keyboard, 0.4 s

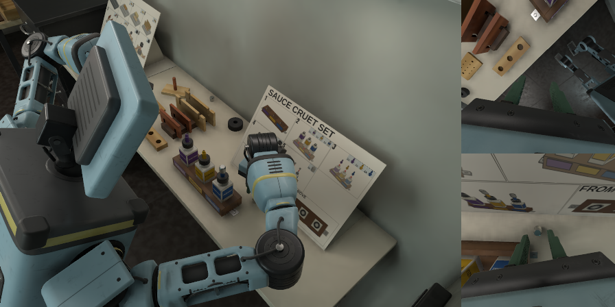R 88 850 623, -1 100 1, 81 1 -59, 37. L -312 726 814, 0 100 0, -31 0 -95, 50. Base. Camera 897, 1 73 68, 100 -1 0

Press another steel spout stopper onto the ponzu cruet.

R> a1 f29 w2
